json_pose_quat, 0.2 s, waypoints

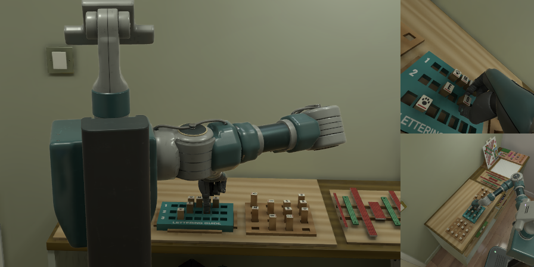R 468 -278 50, -1 0 -100, 97 -23 0, 7, tips 15 31 124, 16 61 125, 6 45 62, -10 42 56, -22 42 51. Base. Camera -1240 45 830, 94 -17 -31, -17 -98 0
{"arm": {"position": [0.468, -0.278, 0.050], "rotation": [0.000, 0.783, 0.622, -0.003], "gripper": 0.007, "thumb": [0.015, 0.031, 0.124], "index": [0.016, 0.061, 0.125], "middle": [0.006, 0.045, 0.062], "ring": [-0.010, 0.042, 0.056], "little": [-0.022, 0.042, 0.051]}, "base": [0.000, 0.000, 0.000]}

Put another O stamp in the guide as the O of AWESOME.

{"arm": {"position": [0.468, -0.278, 0.049], "rotation": [0.000, 0.783, 0.622, -0.004], "gripper": 0.008, "thumb": [0.015, 0.030, 0.124], "index": [0.016, 0.062, 0.125], "ring": [-0.011, 0.042, 0.056]}}
